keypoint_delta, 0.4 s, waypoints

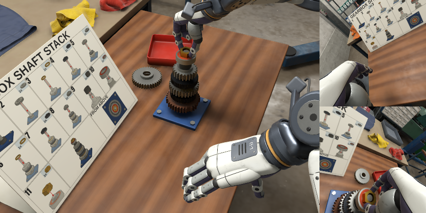R 68 488 729, 0 100 1, -63 -1 77, 12, tips 15 27 124, 15 66 125, 7 43 69, -10 40 61, -21 40 55. L 112 506 335, 0 100 0, 99 0 -16, 96, tips 15 12 123, 21 -106 124, 4 -106 125, -13 -107 122, -28 -104 102. Base. Camera 1435, 0 69 73, 100 0 0

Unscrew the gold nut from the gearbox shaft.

R499500500493500511507500490t502527490i504475491m500500496r500501497l500501497 L500500500 B500500500
